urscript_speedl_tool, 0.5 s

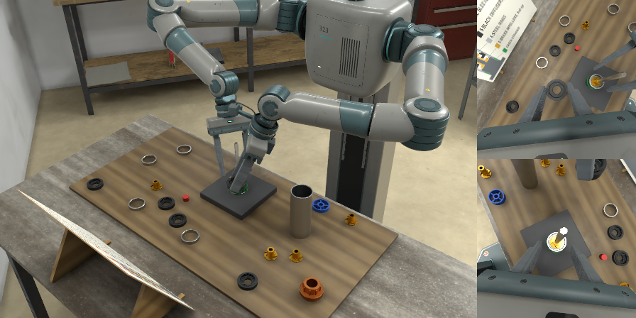R -42 917 1225, 10 92 -38, -97 0 -25, 71. L -35 834 1066, -39 92 3, 9 0 100, 51. Base. Camera 1913, -2 58 81, 100 4 0

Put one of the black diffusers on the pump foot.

speedl(in_tool([-0.189, 0.078, -0.083, 0.00, 0.00, 0.00]), a=5) # right
rq_move(108) # right
speedl(in_tool([0.049, 0.205, -0.066, 0.00, 0.00, 0.00]), a=5) # left
rq_move(173) # left
set_base([0.000, 0.000, 0.000])
